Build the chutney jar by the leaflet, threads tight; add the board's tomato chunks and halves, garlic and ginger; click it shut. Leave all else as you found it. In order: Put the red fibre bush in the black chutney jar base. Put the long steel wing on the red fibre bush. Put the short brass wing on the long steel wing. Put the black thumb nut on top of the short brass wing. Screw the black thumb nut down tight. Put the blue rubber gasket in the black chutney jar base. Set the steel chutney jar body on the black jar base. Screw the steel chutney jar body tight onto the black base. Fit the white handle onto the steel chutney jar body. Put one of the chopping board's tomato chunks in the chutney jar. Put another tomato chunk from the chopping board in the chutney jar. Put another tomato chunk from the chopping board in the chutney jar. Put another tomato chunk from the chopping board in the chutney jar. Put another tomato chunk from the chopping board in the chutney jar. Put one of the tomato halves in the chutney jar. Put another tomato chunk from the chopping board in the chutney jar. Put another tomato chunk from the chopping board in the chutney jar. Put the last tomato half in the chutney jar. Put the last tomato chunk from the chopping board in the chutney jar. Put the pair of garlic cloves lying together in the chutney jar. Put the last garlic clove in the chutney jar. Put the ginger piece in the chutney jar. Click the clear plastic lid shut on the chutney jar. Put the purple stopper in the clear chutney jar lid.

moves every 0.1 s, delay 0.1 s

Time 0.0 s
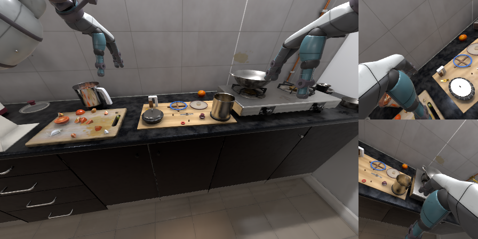C536 R579528335500600500508500600119t521486652i530630654m506630655e661527250 L432528378500600500493500400119t522514652i530370654m506370654e357536291 E504536

hold
R500498500 L500498500
R500493499e498502505 L500493499e505503505
R500486499e496500507 L500486499e508502507
R500480500e496494508 L500480500e510497507
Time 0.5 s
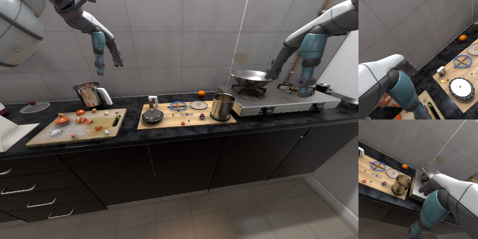C536 R579527335500600500508500600119t521486652i530630654m506630655e661531252 L432527378500600500493500400119t522514652i530370654m506370654e359540293 E504536

R500475500e495488507 L500475500e510490506
R500472499e495486507 L501472499e511487507
R500473499501500500500e495484505 L500473499e509485505
R500476500e496483504 L500475500501500500500e507485503
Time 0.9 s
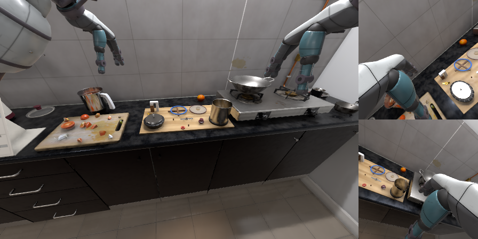C536 R579526338500600501508499600119t521486652i530630654m506630655e659534257 L432525380500600500492500400119t522514652i530370654m506370654e363544299 E504536

R500478500e497483503 L500477501e506484502
R500478500e497482503 L500478500e506483502
R500478500e497481502 L500479500e506483502
R500477500e497481502 L500477500e506483502
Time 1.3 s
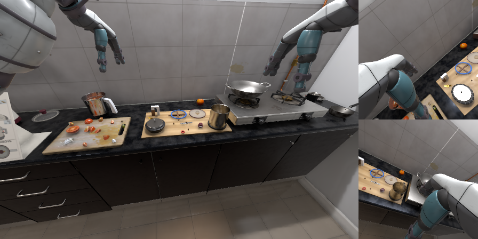C536 R579526340500600501508499600119t521486652i530630654m506630655e658536260 L432525383500600501492501400119t522514652i530370654m506370654e366547301 E504536

R499478500e497481502 L500478500e506482502
R500478500e497481502 L500478500e506483502
R500480500e498482501 L500481500e506484502
R500481501e498483501 L500481500e506485502
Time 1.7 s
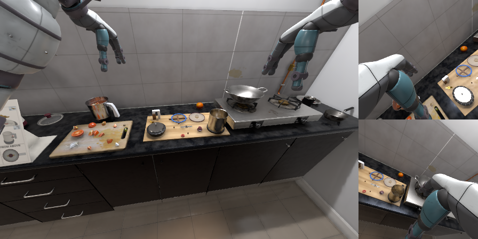C536 R579526342500600501508499600119t521486652i530630654m506630655e657537263 L432525385500600501492501400119t522514652i530370654m506370654e368549304 E504536

R500483501e498484501 L500483500e506486501
R500483500e498484500 L501483500e507486501
R500486500e499484498 L501486501e506487500
R500492501499500500500e499488498 L500492501499500501500e506493500
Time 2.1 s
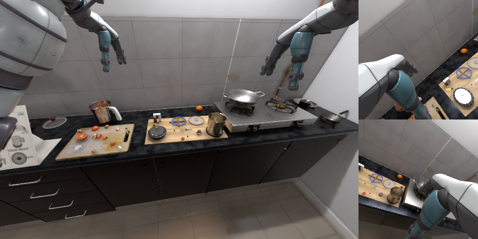C536 R580528345500600501508499600119t521486652i530630654m506630655e656540265 L433527388500600501492501400119t522514652i530370654m506370654e371553307 E504536

Re499496500 L500499501e506501502
R500501501
L500502501
hold
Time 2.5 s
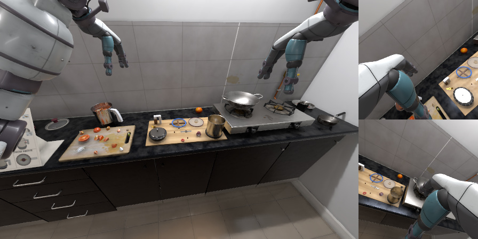C536 R580530346500600500508500600119t521486652i530630654m506630655e656541266 L433529389499600500492500400119t522514652i530370654m506370654e372555308 E504536

hold
B501500501
B508497506
B521491515
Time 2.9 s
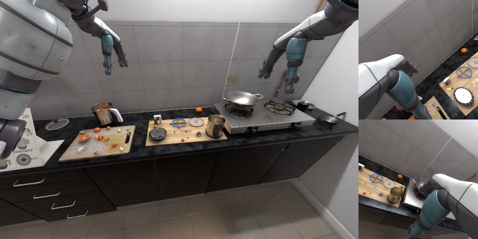C536 R580530346500600501508499600119t521486652i530630654m506630655e656542267 L433529389499600500492500400119t522514652i530370654m506370654e373555309 E504536

B535486525
B546482532
B553479536
B554479537
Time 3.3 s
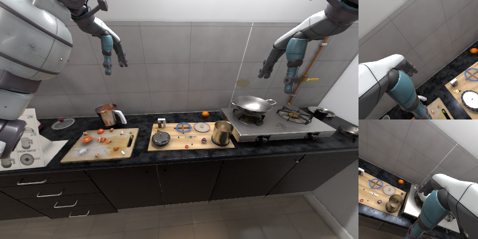C536 R580530346500600500508500600119t521486652i530630654m506630655e655541260 L433529389499600500492500400119t522514652i530370654m506370654e372555307 E504536

B549481535
B539485528
B525490519
B510496508
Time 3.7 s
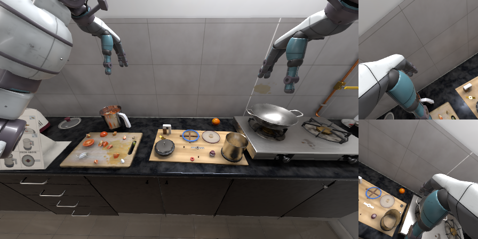C536 R580530346500600500508501600119t521486652i530630654m506630655e656541265 L433530389499600499492499400119t522514652i530370654m506370654e372555307 E504536

hold
hold
hold
hold
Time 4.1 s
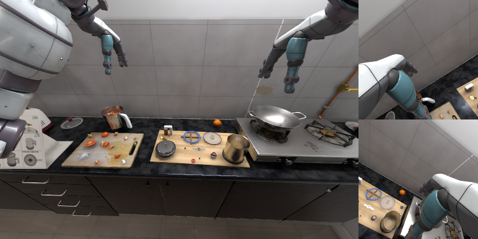C536 R580529346500600501508499600119t521486652i530630654m506630655e656541267 L433529389500600500493500400119t522514652i530370654m506370654e373555309 E504536

hold
hold
hold
hold
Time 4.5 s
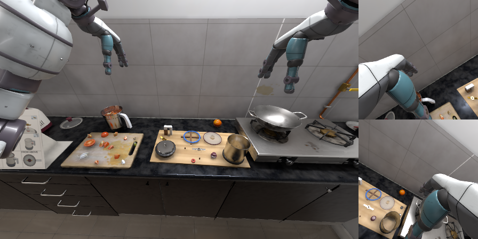C536 R580530346500600500508500600119t521486652i530630654m506630655e656541266 L433529389499600500492500400119t522514652i530370654m506370654e372555308 E504536

hold
hold
E504507
E514525
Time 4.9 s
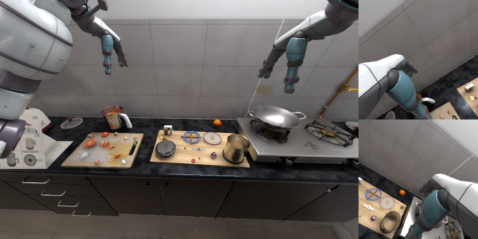C537 R581530345500600500509500600119t521486652i530630654m506630655e656541265 L434529389499600500492500400119t522514652i530370654m506370654e373555309 E504537

E524543
E526547
hold
hold
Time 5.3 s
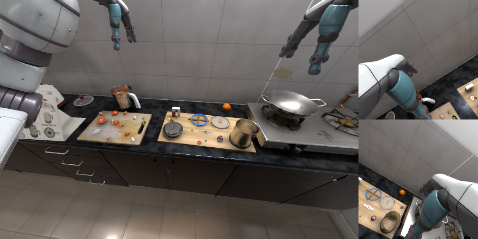C546 R592526339500600500518500598119t521486652i530630654m506630655e659537252 L450525397499600500482500402119t522514652i530370654m506370654e381551323 E510546

hold
hold
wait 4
R499501500500500501500
R496503501499500502500
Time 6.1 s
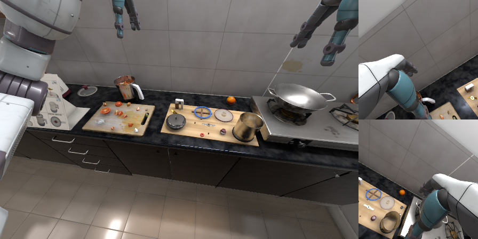C547 R592526339499600500519500598119t521486652i530630654m506630655e659537251 L451525397499600500482500402119t522514652i530370654m506370654e382551324 E510547

R492507501498499504500
R488510502498499506500e501501498
R484513502497499508500e501501498
R480514501496499511500e501503498
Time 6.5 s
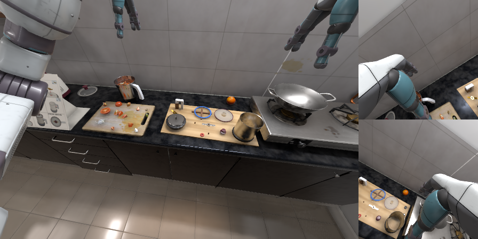C547 R587529339491600497517504598119t521486652i530630654m506630655e659538251 L451525397499600500482500402119t522514652i530370654m506370654e382551324 E510547

R476517501495499513500e502506497
R473519500494499515500e501507498
R469520499493500518500e501507497
R466520497491501520500e502508496
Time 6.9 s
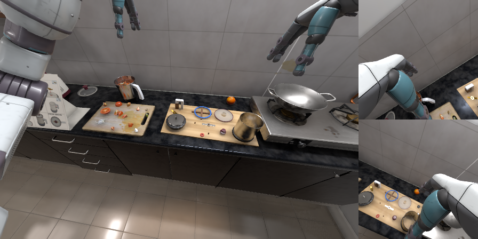C547 R574537339470595489514516598119t521486652i530630654m506630655e660540251 L451525397499600500482500402119t522514652i530370654m506370654e382551324 E510547

R464519496489502522500e502509496
R462519494487504525500e501509496
R461515494485505527500e501509496
R461513493482507528500e501510496
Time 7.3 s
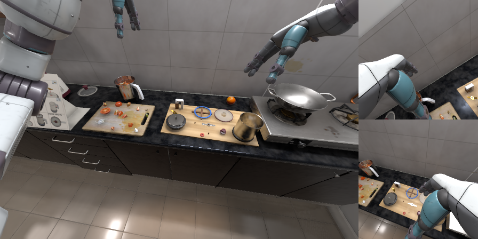C547 R557544336440576475509537592119t521486652i530630654m506630655e660544250 L451525397499600500482500402119t522514652i530370654m506370654e382551324 E510547

R462511494479509529500e501510496
R463507496476511531500e501510495
R467504499473513532500e502512493
R472501503470515532500e502511493
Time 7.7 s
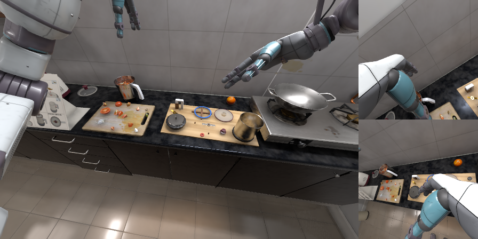C547 R542545334414539468500564577119t521486652i530630654m506630655e660548248 L451525397499600500482500402119t522514652i530370654m506370654e382551324 E510547

R477501508467517532500e502512492
R483502514464519532500e501513493
R490504521461520532500e502511492
R497507528458522532500e501512493
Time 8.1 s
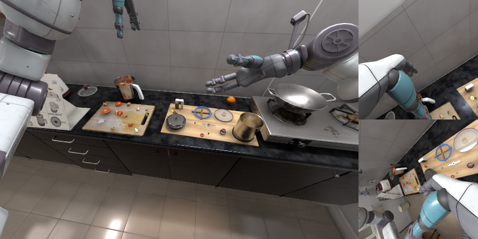C547 R532543341403476491474590536119t521486652i530630654m506630655e661553246 L451525397499600500482500402119t522514652i530370654m506370654e382551324 E510547

R502504534457523532500e500510495
R504498537458522532500e499509499
R504488538460521531500e497504505
R503480537462519531500
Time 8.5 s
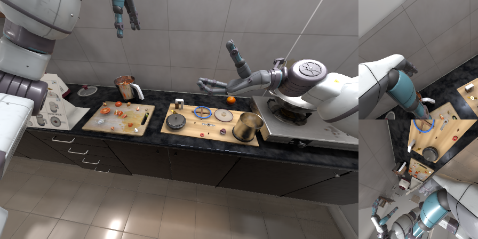C547 R534540358428445543438578496119t521486652i530630654m506630654e660556245 L451524397499600500482500402119t522514652i530370654m506370654e382551324 E510547

R503476535464518531500
R503480531464516531500
R504486528464515530500
R505493524464514530500
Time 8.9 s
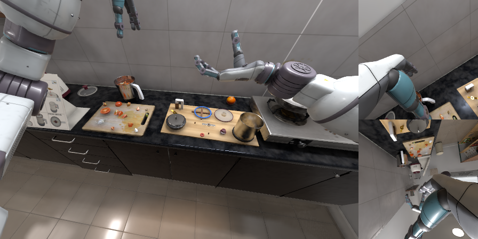C547 R537533374467456583408536484119t521486652i530630654m506630654e658557251 L451525397499600500482500402119t522514652i530370654m506370654e382551324 E510547

R504501520464513530500
R503509515463513529500
R501515510463513528500e493498514
R499519505464513527500e494497513
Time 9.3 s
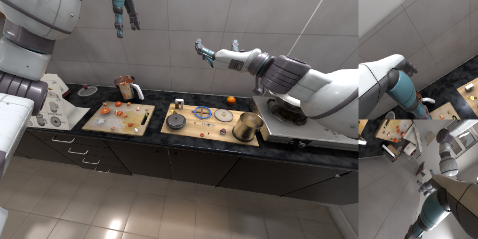C547 R540537381494492599400493493119t521486652i530630654m506630654e655556257 L451525397499600500482500402119t522514652i530370654m506370654e382551324 E510547

R497523500466512525500e493498513
R496526496466512523500e494498512
R495528491467513522500e494497512
R494529487468514520500e493496513
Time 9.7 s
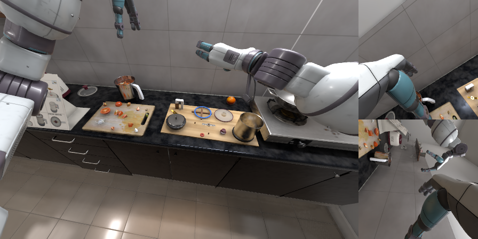C547 R539551380505547588413458527119t521486652i530630654m506630654e652556262 L451525397499600500482500402119t522514652i530370654m506370654e382551324 E510547

R494529484469514517500e494496512
R494527481471513515500e494495511
R494525478473513513500e495495510
R495523476474513512500e495496509
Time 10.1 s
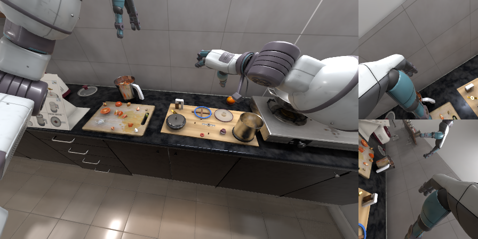C547 R537563372505577563430457558119t521486652i530630654m506630654e650554267 L451525397499600500482500402119t522514652i530370654m506370654e382551324 E510547

R495521475476513510500e494496509
R496518476478512507500e494495509
R497516476480512505500e495495509
R497514477482511504500e496496508
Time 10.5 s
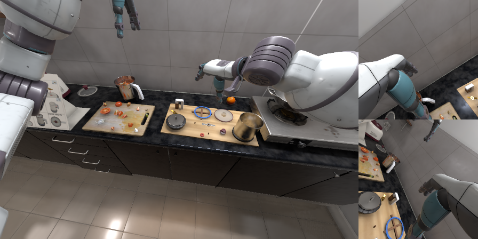C547 R534573360502594533448472581119t521486652i530630654m506630654e648553270 L451525397499600500482500402119t522514652i530370654m506370654e382551324 E510547

R498512478484510503500
R499509481486509502500
R499508483488508501500
R499506485490506501500
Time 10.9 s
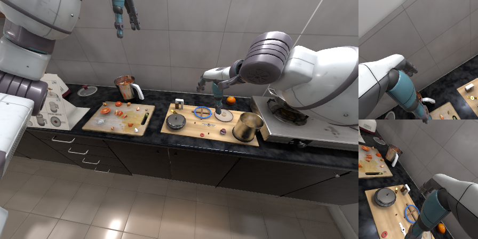C547 R533578350500599512462489592119t521486652i530630654m506630654e646552273 L451525397499600500482500402119t522514652i530370654m506370654e382551324 E510547

R500504488492505500500
R500503491494504500500
R500502494496502500500
R500501497498501500500
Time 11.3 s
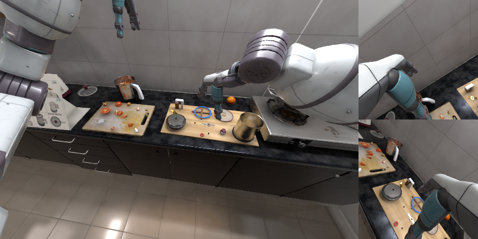C547 R533580345500600501469499595119t521486652i530630654m506630654e645552274 L451525397499600500482500402119t522514652i530370654m506370654e382551324 E510547

hold
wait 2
Ri499500500m500497500
Ri497500500m500476497
Ri494500500m501443479
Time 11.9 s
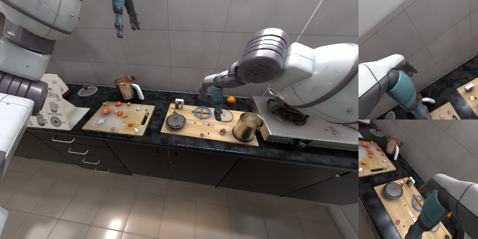C547 R533580344500600500469500595119t521486652i529630654m506629654e645552274 L451525397499600500482500402119t522514652i530370654m506370654e382551324 E510547

Ri493500499m502431450
Rm502451445
Rm502480460
hold
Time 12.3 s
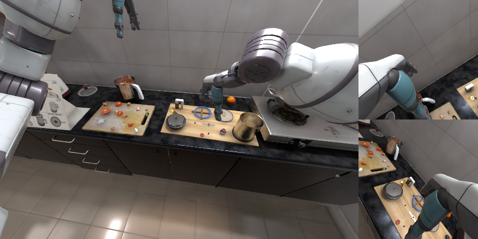C547 R533580344500600500469500595084t521486652i522626654m508555599e645552274 L451525397499600500482500402119t522514652i530370654m506370654e382551324 E510547

Rm500499494
hold
Lt500502500i500497499m500499500
Lt500511496i500489495m500492496
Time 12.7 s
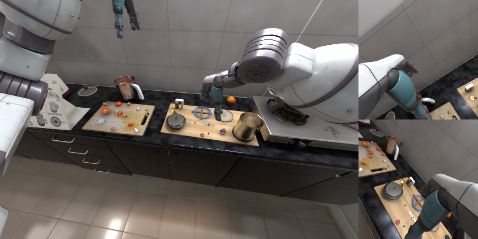C547 R533580344500600500469500595083t522486652i522626654m508554593e645552274 L451525397499600500482500402119t521515652i530369653m506369654e382551324 E510547

Lt499520489i500480488m500487491
Lt501526482i500475482m500477483
Lt501521483i500479480m500476481
Lt499513487i500487486m500484486
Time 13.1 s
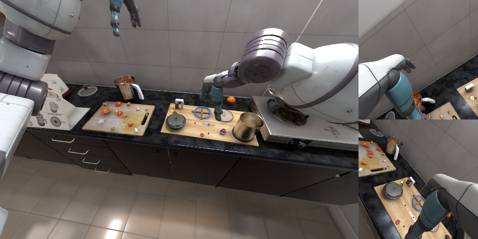C547 R533580344500600500469500595083t522486652i522626654m508554593e645552274 L451525397499600500482500402119t522535639i530346637m506348639e382551324 E510547

Lt500509490m500492492
hold
R500501500t500501500i499499500 L500501500t500499500i500500501m500500501
R500517500t500504501i499495500 L502513492501498494500t500496503i500504504m500504505e486510489
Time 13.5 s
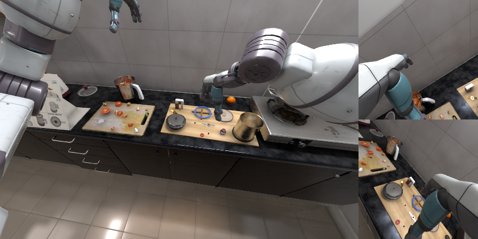C547 R533580345500600500469500595081t522487652i522623655m508554593e645552274 L451525397500600500482500402119t521543631i530340631m506340632e382551324 E510547

R501539500t500507501i500493500 L504531481503495486500t501494507i500508508m500508508e471530474
R500551500t500509501i500493499 L504542474504494481500t500490509i500511509m500511509e466545465
R499550500t500511501i500494499 L504542474504494480500t500489509i500511509m500511509e467546461
R500548501t500511500i500493499 L505540475503494481500t500490508i500504503m500502501e470541460
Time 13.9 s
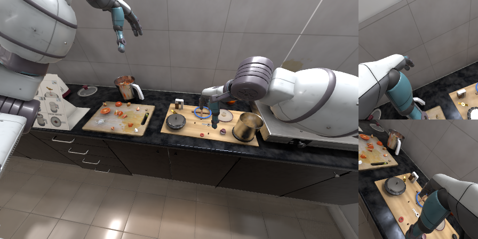C547 R533601345500600500469500595065t522498653i521613655m508554593e646561271 L454541387525597507492510401119t521533640i530352641m506352643e369566311 E510547

R502544501t500511500i500492500 L506537477502495483500t500495503i500504501m500501499e473536459
R502540500t500511500i500490496 L506535479502495484500t500505497i500501501m500502502
R501537500t500509498i501489491 L505532480503495485500t500503498i500503503
R500535500t500510492i502489486e499514495 L504533480502496486500t500501499i500501502
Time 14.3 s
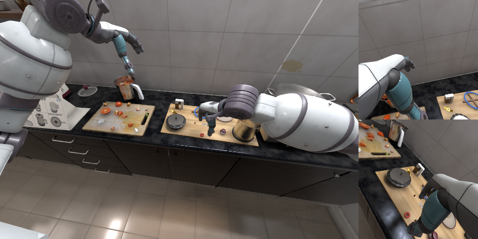C547 R534616345500600500469500595048t522510653i522601651m508554593e645570268 L457554380543589513501514401119t521533641i530354642m506353644e358580294 E510547

R500526501t502511486i503491484 L504531481502496486500t500498501i500503503m500503503
R501519501t502511482i502491489 L504530482502496486500t500497501
R501517500i502491495 L505530482502496487500t500496502m500502501
R500512500t500507493i500497499 L505530482503496487500t500491504i500507503m500505501
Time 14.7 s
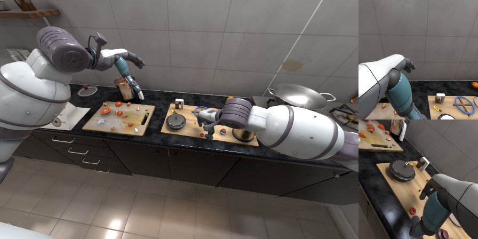C547 R534626345500600500469500595028t524523636i525589635m508554593e645573266 L460566372559578519510516402119t521529642i530357645m506356647e353592277 E510547

R500507499t500504498i500496500 L505531482503496487500t500501500i500501500m500501500
R500502500t500506499i500497500 L505531482502496487500t500499501i500501500
R500501500t500497502i500498499 L505531482502495487500t502502500i500497499
Rt500504498i501492497m501500498 L506534480503495485500t500500501m500499500
